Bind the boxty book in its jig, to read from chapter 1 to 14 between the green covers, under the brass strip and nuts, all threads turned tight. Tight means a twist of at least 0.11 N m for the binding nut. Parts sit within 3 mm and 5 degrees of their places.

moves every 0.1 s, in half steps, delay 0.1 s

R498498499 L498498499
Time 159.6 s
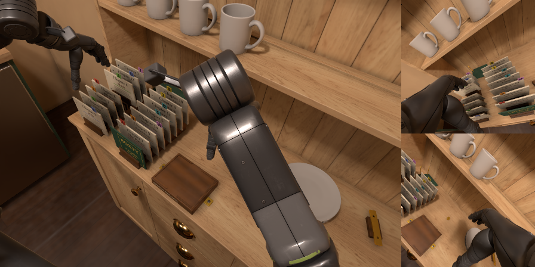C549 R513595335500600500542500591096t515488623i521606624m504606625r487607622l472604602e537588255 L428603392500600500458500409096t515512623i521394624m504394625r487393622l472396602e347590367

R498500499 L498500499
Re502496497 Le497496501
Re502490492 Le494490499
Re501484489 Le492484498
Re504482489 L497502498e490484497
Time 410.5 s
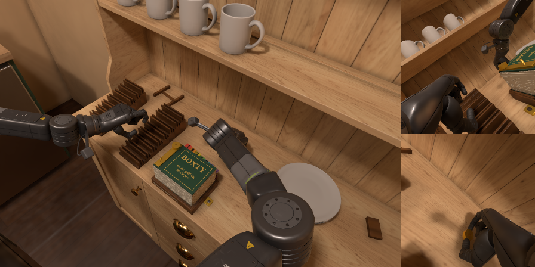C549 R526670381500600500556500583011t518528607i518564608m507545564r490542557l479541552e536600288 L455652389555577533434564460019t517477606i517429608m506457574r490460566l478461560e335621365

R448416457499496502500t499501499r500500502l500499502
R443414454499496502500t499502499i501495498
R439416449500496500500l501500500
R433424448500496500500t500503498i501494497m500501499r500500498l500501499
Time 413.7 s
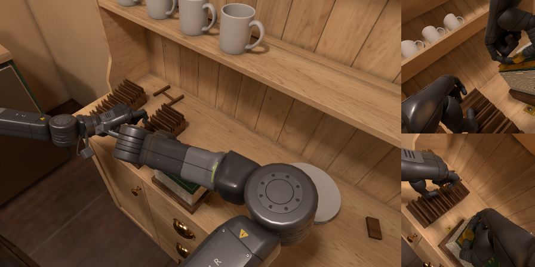C549 R475650356499600500541501591010t518529606i518563608m507545564r490543557l478541552e531584291 L455652389555577533434564460019t517477606i517429608m506457574r490460566l478461560e335621365

Rt499503499l500500499
R505496496t499501499i501495497
R504498498t499500499i501496498m500500501r500500501l501500501
R502498501m500500503r500500502
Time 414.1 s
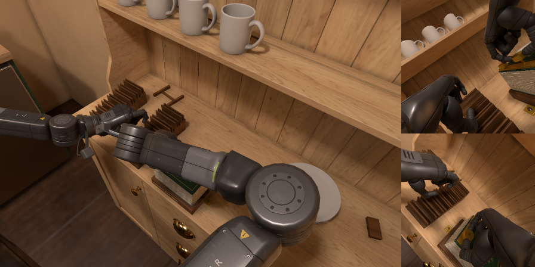C549 R475649356499600500541501591010t518528607i518563608m507545563r490542556l478541551e531584290 L455652389555577533434564460019t517477606i517429608m506457574r490460566l478461560e335621365

R498498503l501499502
R496498500r500499502
R496498495
R495498493
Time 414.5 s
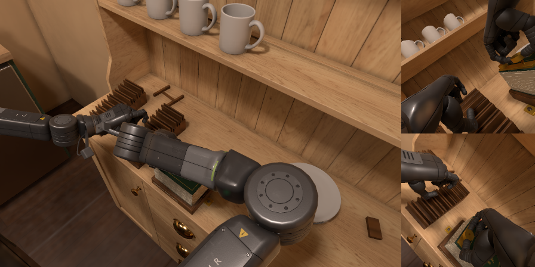C549 R475649357499600500541501591011t517528606i518563608m507545566r490542559l479541553e530584291 L455652389555577533434564460019t517477606i517429608m506457574r490460566l478461560e335621365

R500498491
R502498492
R507498495
R506500497
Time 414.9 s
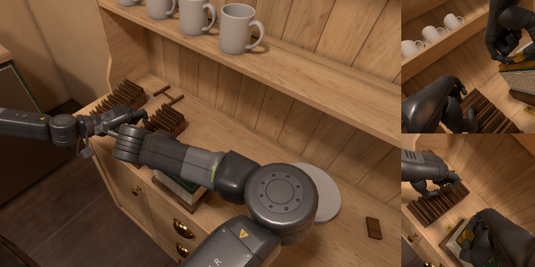C549 R475649356499600500541501591011t517528606i518563608m507545566r490541559l479540553e531584291 L455652389555577533434564460019t517477606i517429608m506457574r490460566l478461560e335621365

R504500500
R502498504
R498498503
R496498500
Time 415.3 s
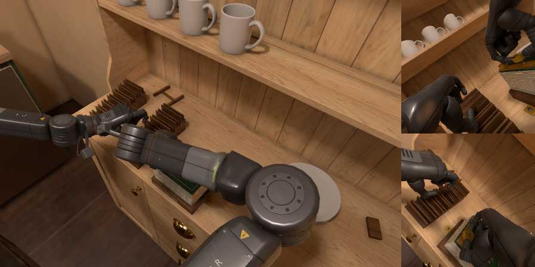C549 R475650357499600500541501591011t517528606i518563608m507545566r490541559l479540553e531584291 L455652389555577533434564460019t517477606i517429608m506457574r490460566l478461560e335621365

R494498494
hold
R500498491
R502500492
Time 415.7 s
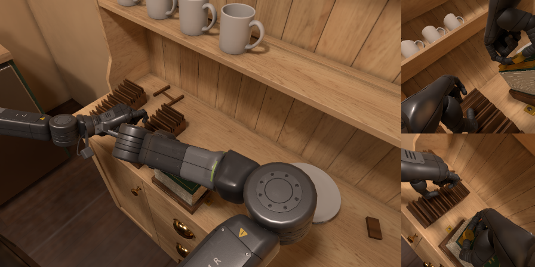C549 R474650356499600500541501591011t517528606i518563608m507545566r490541559l479540553e530584291 L455652389555577533434564460019t517477606i517429608m506457574r490460566l478461560e335621365

R505500496
hold
R503500499
hold
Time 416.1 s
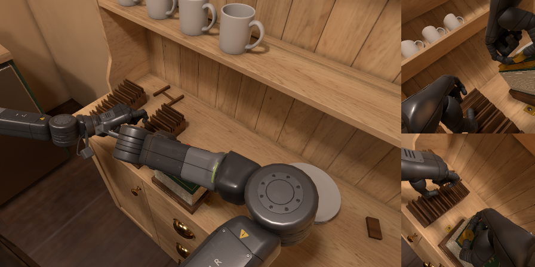C549 R475650356499600500541500591011t517528606i518563607m507545566r490541559l479540553e531584291 L455652389555577533434564460019t517477606i517429608m506457574r490460566l478461560e335621365

hold
R501496498t500502499i501496498
R502492497t500503499i501495498r499501499
R505492496t500502499i500496498m500500499r499501498l500501499
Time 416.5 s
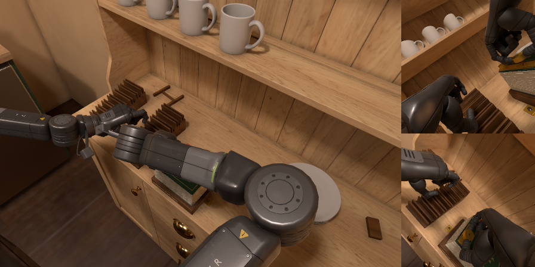C549 R475649356499600500541501591010t518528606i518563608m507545566r490542559l479540553e531584291 L455652389555577533434564460019t517477606i517429608m506457574r490460566l478461560e335621365

R506496494t499501500r500500499
R505498498i500496498m500499500l500500501
R502498504r500500501
R497498505m500500501r500500501
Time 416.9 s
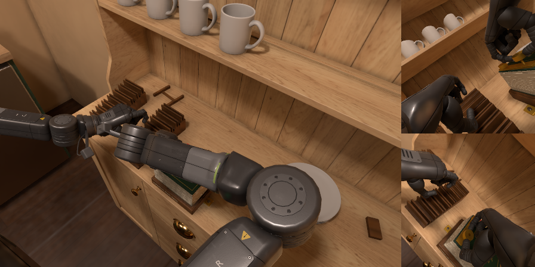C549 R476649356499600500541501591010t518528607i518563608m507544566r490542558l478541553e531584290 L455652389555577533434564460019t517477606i517429608m506457574r490460566l478461560e335621365

R492498502
R491498495
R494498490
R498498487
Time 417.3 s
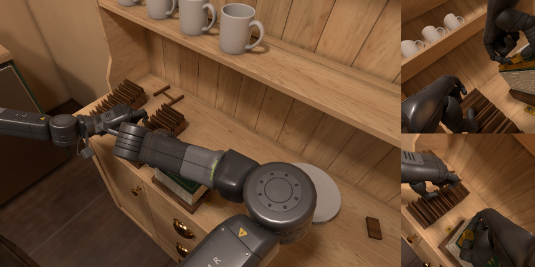C549 R474649356499600500541501591010t518528607i518563608m507544566r490542559l478541554e530584291 L455652389555577533434564460019t517477606i517429608m506457574r490460566l478461560e335621365

R504498489
R510498494
R511500497
R508500502
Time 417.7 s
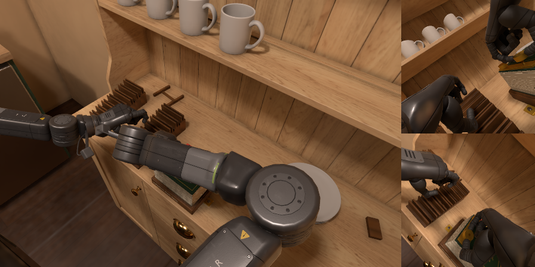C549 R476649356499600500541501591010t518528607i518563608m507544566r490542559l478541554e531584290 L455652389555577533434564460019t517477606i517429608m506457574r490460566l478461560e335621365

R503498506
R496498507
R492498502
R491498495
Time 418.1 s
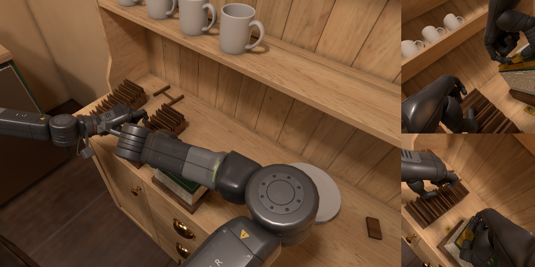C549 R475649357499600500541501591010t517528607i518563608m507544566r490542559l478541554e530584291 L455652389555577533434564460019t517477606i517429608m506457574r490460566l478461560e335621365

R493498492
R498500487
R504500489
R507500495
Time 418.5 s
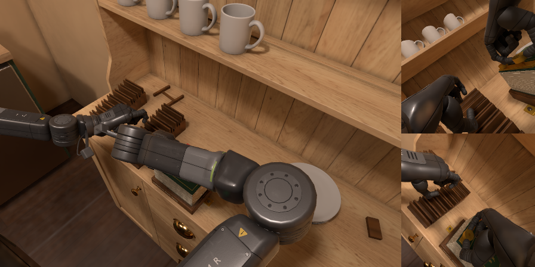C549 R474650356499600500541500591010t518528607i518563608m507544566r490542559l478541554e531584291 L455652389555577533434564460019t517477606i517429608m506457574r490460566l478461560e335621365

R506502501
hold
Rt500502499m500500501
Rm499500500
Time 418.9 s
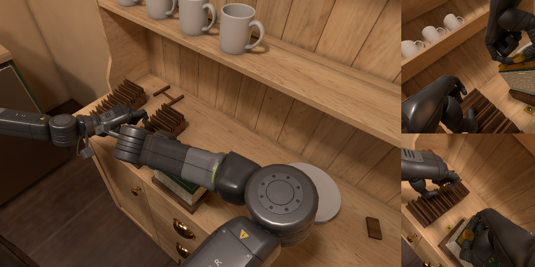C549 R475650356499600500541500591010t518528607i518563607m507544566r490542559l478541554e531584291 L455652389555577533434564460019t517477606i517429608m506457574r490460566l478461560e335621365

Rt500503498i501495498m500500499r500500499l500500499
R501498498t500504498i501494498m500500498r500501498l500501498
R501490498m500500497
R501482498i501493497r500501498l500501498
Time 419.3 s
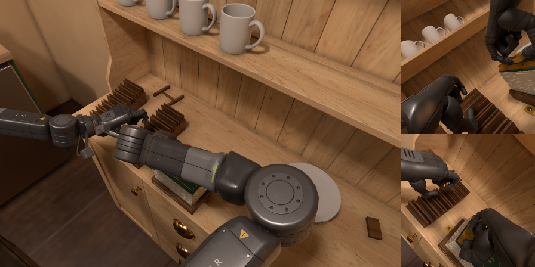C549 R475650356499600500541501591010t518529606i518563608m506544565r490542558l478541553e531584291 L455652389555577533434564460019t517477606i517429608m506457574r490460566l478461560e335621365

R501482498t499502499i501495498m500501498
Rt499500499i501496498m500500501l501500500
Rm500500502r500499501l501499501
Rm500499503r500499502l501499502
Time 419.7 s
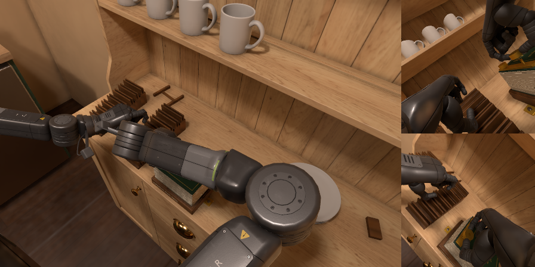C549 R475647356499600500541501591010t518528606i518563608m506545564r490543557l478541552e531583290 L455652389555577533434564460019t517477606i517429608m506457574r490460566l478461560e335621365

hold
R502504497
R502508497
R502506497
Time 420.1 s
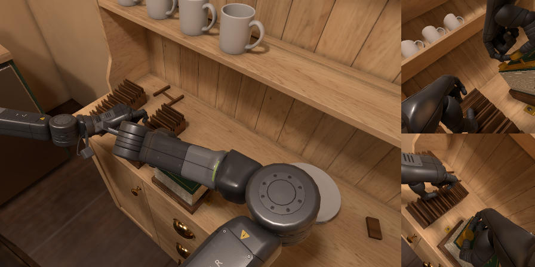C549 R475648356499600500541501591010t518528606i518563608m506544566r490542558l479541553e531584291 L455652389555577533434564460019t517477606i517429608m506457574r490460566l478461560e335621365

hold
R499502497
R499504497
R499506497
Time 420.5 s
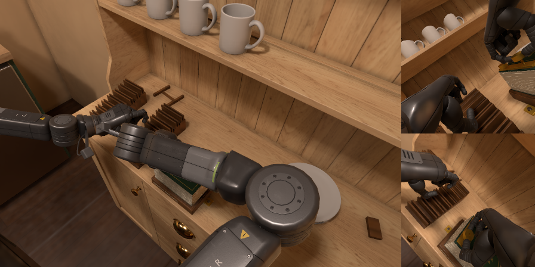C549 R475649356499600500541501591010t518528606i518563608m506544566r490542558l479541553e531584291 L455652389555577533434564460019t517477606i517429608m506457574r490460566l478461560e335621365

R501506498
hold
Rt500502500r500500501
Rt500501500i500497499
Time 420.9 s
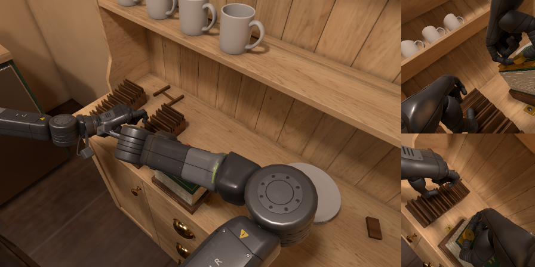C549 R475651356499600500541501591010t518528606i518563607m506544566r490542559l479541553e531585291 L455652389555577533434564460019t517477606i517429608m506457574r490460566l478461560e335621365

hold
R500498496
R500502496m500500501l500500501
R500506496
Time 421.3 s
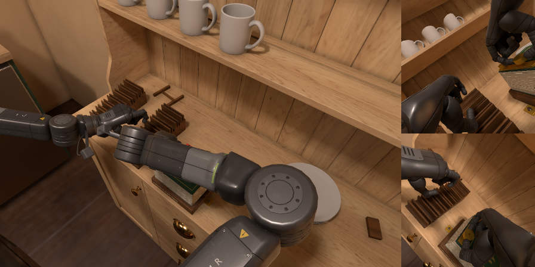C549 R475651356499600500541501591010t518528607i518563608m506544566r490542559l479541553e531585291 L455652389555577533434564460019t517477606i517429608m506457574r490460566l478461560e335621365

R499506497i500499500m500501500l501500500
Rt500499500i500501500m500500499l500500499
Rt500498500
Rt500497500i500502499
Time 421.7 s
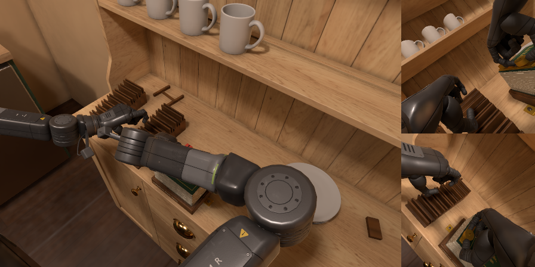C549 R475652356499600500541501591011t518528607i518564608m506544566r490542559l479541553e531586291 L455652389555577533434564460019t517477606i517429608m506457574r490460566l478461560e335621365

Rt500497500i500503500
Rt499495500i499507500m500500502r500500501l500500501
Rt499497500m500499505r500498503l501498503
Rm500500506
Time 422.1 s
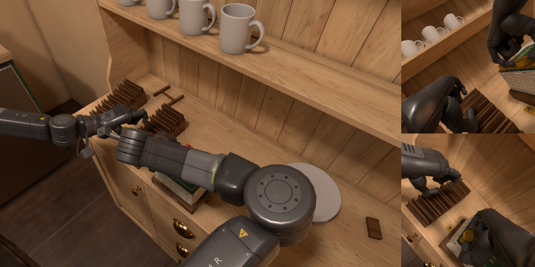C549 R475652356499600500541501591019t517523607i517570608m506544568r490541560l478540554e531586291 L455652389555577533434564460019t517477606i517429608m506457574r490460566l478461560e335621365

Rm500500505r500498503l501499503
Rm500500504r500500502l500500502
Rr500500502l500500502
Rr500500502l500500502
R502496497l500500502
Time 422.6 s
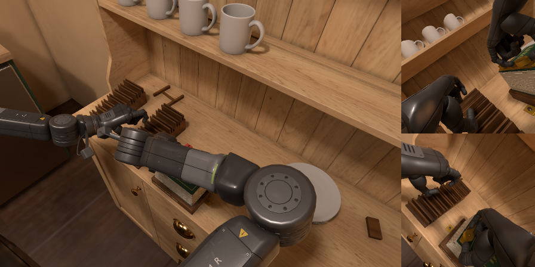C549 R475652356499600500541501591020t517522607i517572608m506543574r491540564l479539558e531586291 L455652389555577533434564460019t517477606i517429608m506457574r490460566l478461560e335621365

R502494497r500500502
R502480497 L503492495498494499500
R503466495500498500500t500497500i500502500e501476489 L508488491494488499500
R512464484503490499500t499492502i499508502 L515478486491478500500
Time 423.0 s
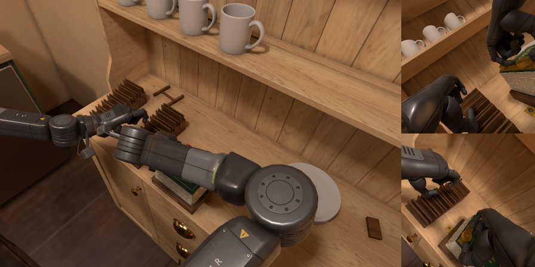C549 R475649356499600500541501591021t517522607i517572608m506543574r491540566l479539559e531583290 L456652389554577534436564456019t517477606i517429608m506457574r490460566l478461560e336621366

R524474470507478499500t498487510i498513510 L521468484486466501500
R543488453509468500500t499486515i499517517 L530462480481454501500
R556500442512458500500t500484514i500514514 L534462476477446501500e616506538
R564508431513450501500t501482508i501516506 L538466473476440502500
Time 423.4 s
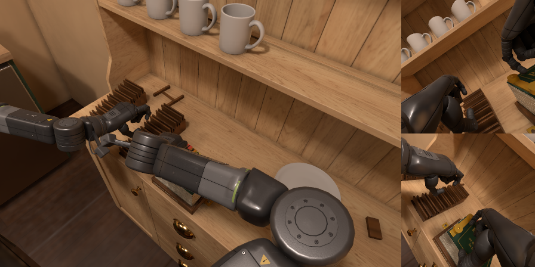C549 R483646348499600506520495598047t516505621i515592624m506543574r491540566l479539559e542584275 L461645385543582538453556432019t517477606i517429608m506457574r490460566l478461560e352623372

R566510425516446500500t500483502i500513500 L538472473474438501500
R565510426514446499500i500510498 L535480474474436501500
R558508434513450498500t499494499e524526353 L533486475474438501500e650502495
R540504454509464500500e509514395 L529492477478448502500e620468495
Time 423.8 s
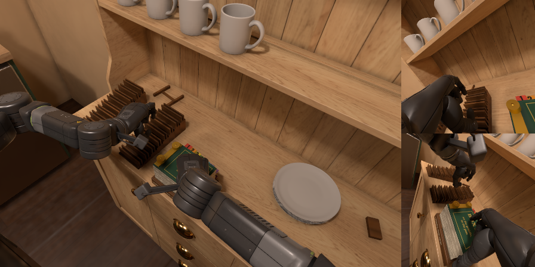C549 R496648334496599515483485597069t515489623i515603625m506543574r491540566l479539559e551591243 L468642380526589537488540409019t517477606i517429608m506457574r490460566l478461560e383625374

R523500472506478501500i500503499e501510436 L523496483483458502500e585404504
R515500481504484500500e500508456 L517496491486464501500e568372502
R514500483504486498500 L514496492484460500500e562378492
R514502483503486499500 L522498485477450501500e577396474
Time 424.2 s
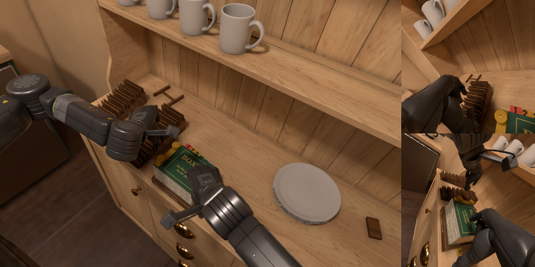C549 R500648329493598518470481594070t515488623i515604624m506543574r491540566l479539559e552593233 L471641378516593533512531406019t517477606i517429608m506457574r490460566l478461560e395609375

R512502484503488499500 L530498480474442501500e590410459
R508500491 L533500478472438500500e587432453
Re498498499 L532504479472438500500e579458450
R496498500500500500500 L529510482473440499500e572476451
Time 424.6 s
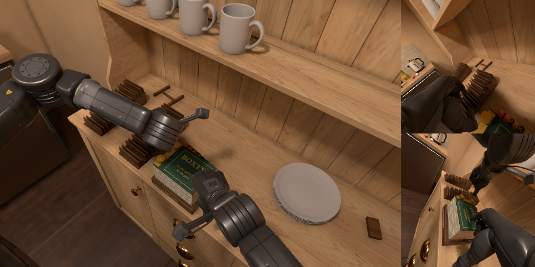C549 R503649327493598519464479591071t515488623i515604624m506543574r491540566l479539559e551594228 L479642373504598518555513417019t517477606i517429608m506457574r490460566l478461560e416589365

L526514483475444500500e562492455
R496496500 L522512485479452500500e553498459
L517510487484464500500e539500467
L509506492489476499500e525504480
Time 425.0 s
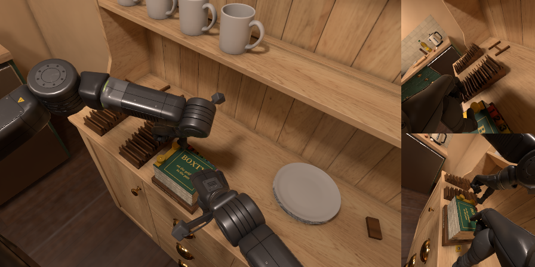C549 R503649327493598519464479591071t515488623i515604624m506543574r491540566l479539559e551594228 L484645369500600503580502440019t517477606i517429608m506457574r490460566l478461560e427588357

L503502495494486499500e514500487
L499500497
L498498499498498499500
hold
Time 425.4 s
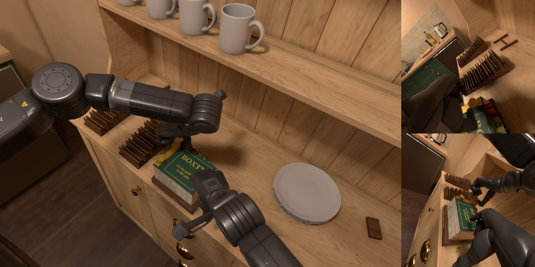C549 R503649327493598519464479591071t515488623i515604624m506543574r491540566l479539559e551594228 L485646368500600500584500445019t517477606i517429608m506457574r490460566l478461560e429588355

hold
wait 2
R495498502 L495498502
L492498502
hold
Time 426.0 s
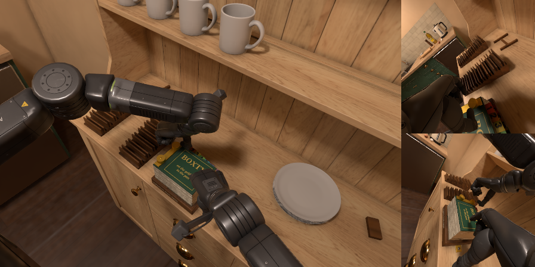C549 R502649327493598519464479591071t515488623i515604624m506543574r491540566l479539559e551594228 L484646368500600500584500445019t517477606i517429608m506457574r490460566l478461560e428588355

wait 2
R497498498
Rt503502501i500503499m500500501 L498498499
Rt530521502i502512495m499502514r499500502l500500501
Rt556551491i507527485m498524543r498505528l500498511
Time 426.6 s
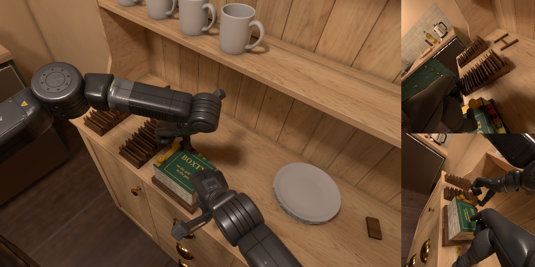C549 R502649327493598519464479591069t523491624i515608623m506543577r490540567l479539560e551594228 L484646369500600500584500445019t517477606i517429608m506457574r490460566l478461560e428588355

Rt556579471i509533478m497575547r494542553l494518538
Rt522590454i509525481m499605513r493595535l485559540
Rt490569460i506518482m500586485r494599503l478582513
Rt479538478i503507492l485566489
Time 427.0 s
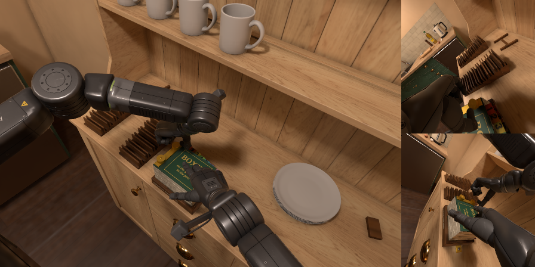C549 R502649327493598519464479591037t574587583i526638603m504641613r483622615l465590604e551594228 L484646369500600500584500445019t517477606i517429608m506457574r490460566l478461560e428588355

Rt484514493
Rt491506498i501503496m500503497r500506494l501509492
R496506500t494503499m500502498l501503497 L497504498
R496524500 L497514498
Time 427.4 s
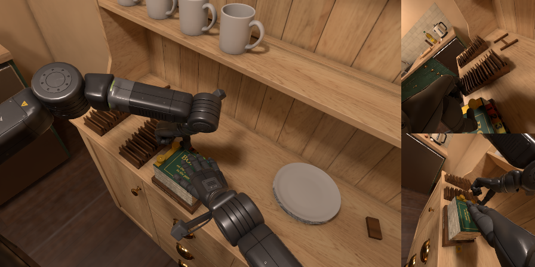C549 R502649327493598519464479591029t558602576i527640601m504653603r483645598l460622586e551594228 L484646369500600500584500445019t517477606i517429608m506457574r490460566l478461560e428588355

R496540500t498501499i500503496 L497524501
R497546501t499502499 L497528501e508528502
R497544501t498502499 L498524499e502532504
R498538499500502500500t500501499 L497512498502500501500e502520501
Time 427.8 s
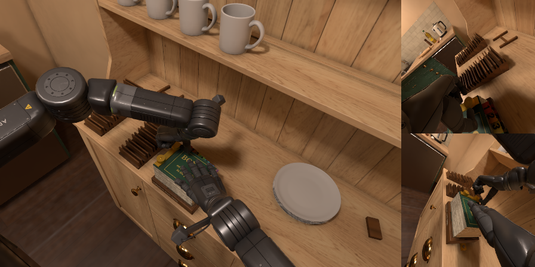C549 R502659327493598519464479591028t555604575i526641601m504654602r483645598l460623585e552598230 L484652369500600500584500445019t517477606i517429608m506457574r490460566l478461560e429593356

R497524498t501500500 Le504504498
R497514498t499500500
R497504498500500500500t499500500
Rt501500500i501502497
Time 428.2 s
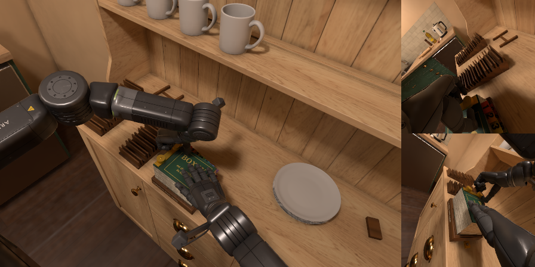C549 R502662327492598520465478591029t554604574i526642599m504654601r483645598l460623585e552599231 L484652368500600501584501445019t517477606i517429608m506457574r490460566l478461560e429594356

R497500501t501500500m501499502
Ri501502497m501498502 L497498501
Ri501502496m501499502
Rt501500500i501502496m500498502
R497504498i501502495m500499501
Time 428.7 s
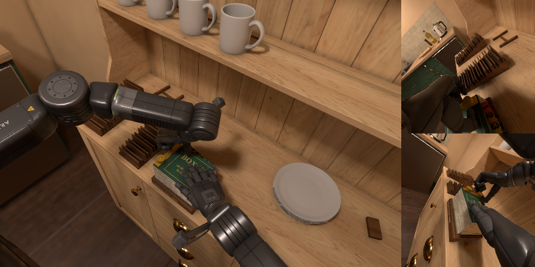C549 R502662328492598520465478591029t556604574i527642598m505655601r483645598l460623585e552599231 L484652369500600501584501445019t517477606i517429608m506457574r490460566l478461560e429594356

R497508498m500498502
R497510498m500498502
R498510499t499500500i499500500m501497504r500497503
R497510501i500500502m501495505r500497503
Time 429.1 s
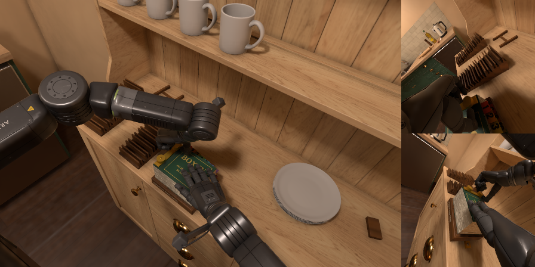C549 R502663327492597521465478591031t557604574i527644594m504656598r482646596l460623585e552600231 L484652369500600501584501445019t517477606i517429608m506457574r490460566l478461560e429594356

R495510502r500497502
R495512502i500498503r500498501
R496512502
R497512501m501493508r500498502
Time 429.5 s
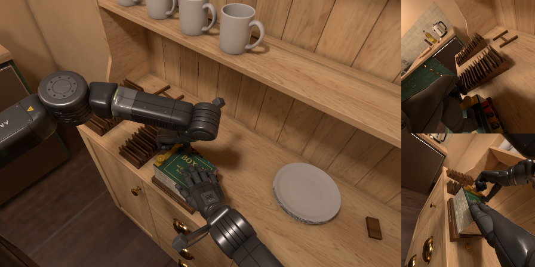C549 R502664328492597523465476591032t556604574i527645595m504656598r482646595l460623585e552601231 L484652368500600501584501445019t517477606i517429608m506457574r490460566l478461560e429594356

Ri499497504m501492509
Rm501491510
hold
Rm501491511r500497503
R496512500m501491511r500497504 Lt501495500i501505500
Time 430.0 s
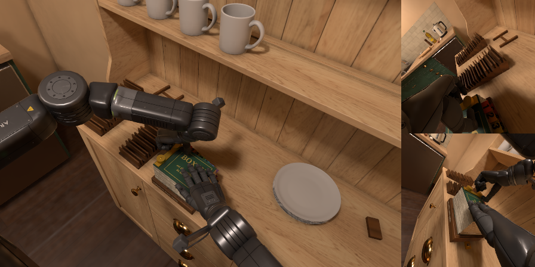C549 R502664328491597523465475590031t556604574i527645595m504655599r482645596l460623585e552601231 L484652368500600501584501445019t517477606i517429608m506457574r490460566l478461560e429594356

R496516500m501492509
Rm501491510r500496506 Li501505500
Rr500497504 Lt500498500i500505500
Rm501490511r500497504 Li500505500
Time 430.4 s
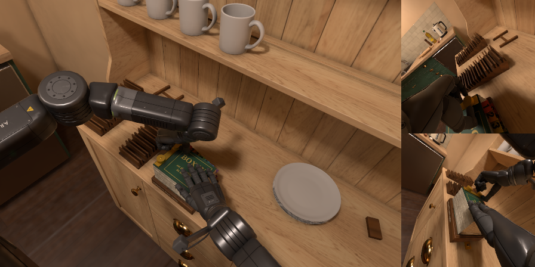C549 R502664328491597524465474590031t556604574i527645596m504656599r482646597l460623585e552601230 L484652368500600501584501445012t518473606i518435608m506457574r490460566l478461560e429594356

R497516498i500497504m501489512 Lt499503500i500503500
R497518498 Lt500500499i501502498
Ri500497503 Lt500496498i501505497m500500497r500500497l501500497
Ri500495505 Lt500493498i501507496
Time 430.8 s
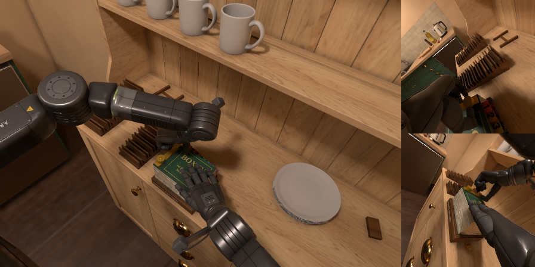C549 R502664328491596525465474590031t556604574i527645596m504656600r482646597l460623585e552602230 L484652368500600501584501445011t517473606i518436608m506457573r490460565l478461559e429594356

R498518499m501488512 Lm500500497r500500497
Ri500496504 L499498502500512500500t501493498i502509497m500500497r500500497l501499497
Ri500496504m502488512 L499498502500534500500m500500497
Ri500497502m502488512r500498502 L498500503499560502500m500500497r500500497e465496526
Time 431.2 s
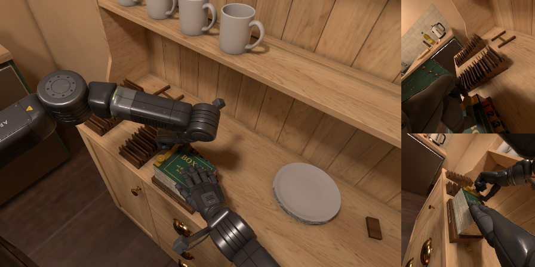C549 R502664328491596525465473590030t556604574i526643598m504654601r482645598l460623585e552602230 L484652368500600501578501437010t517471606i518437608m506457569r490460561l479460555e427593357

Ri500497502 L500500504499586502500i501509496m500500497r500499497l500500498e451484534
Ri501498501m502488512 L500500504498602499500
Ri501499500m502487512 L500500504498608499500m500500497r500499497l500500498e429472540
Ri501499499m502487513 L500500504499608502500
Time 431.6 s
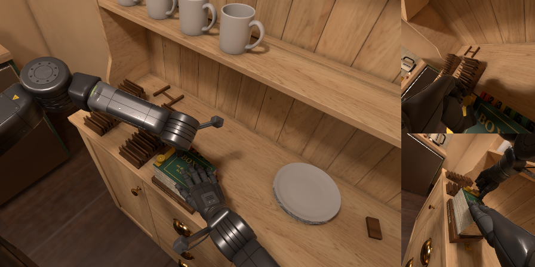C549 R502664328491596525465473590030t556604574i527643597m504654601r482645598l460623585e552602230 L484652369500600500520500402009t517471607i518437608m506457566r490459558l479460553e415589365

Ri501500498r501498502 L501500503499608502500
Ri501501497 L501500503500610500500m500499498r500499499l500499499
Ri501501497 L502500501498608499500
Ri500501496m502486514 L502500501498606499500e418512523
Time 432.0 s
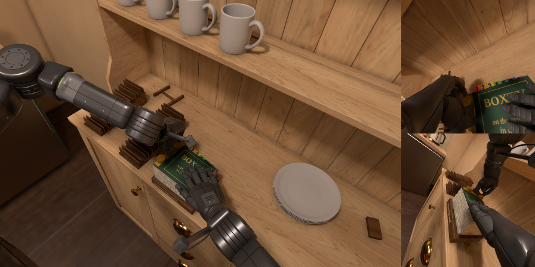C549 R502664328491596525465473590031t556604574i527644596m505655600r483645597l460623585e552602230 L484652369499600500446500416010t517471607i518437608m506456563r490458557l478459552e397589373

Ri500502495m501485514 L501500498500604500500m500499499r499499499l500499499
R497518498i500502495m501485515r500497503 L501500498500598500500
R497518498i500500499m501484515 L501500498498588499500
Ri500498504m501484516r500497504 L501500498498580499500
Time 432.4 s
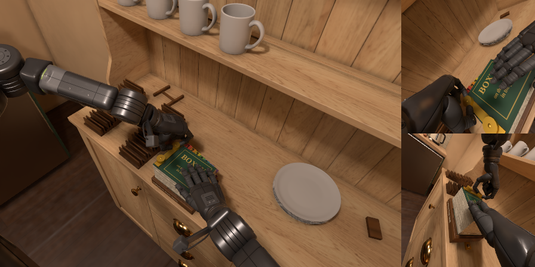C549 R502664328491596525465473590032t556604574i527646591m505655599r483645596l460623585e552602230 L485652369499600500405499470010t517471607i518436608m506455562r489457556l478458551e385592376

Rm501483516r500496504 L501500498500578500500
Ri500499503m501483517 L501500498500578500500
R497520498i500500501m501482517r500496504 L502500497500578500500e518564501
Ri499498502r500496505 L501500498500586500500e537580496
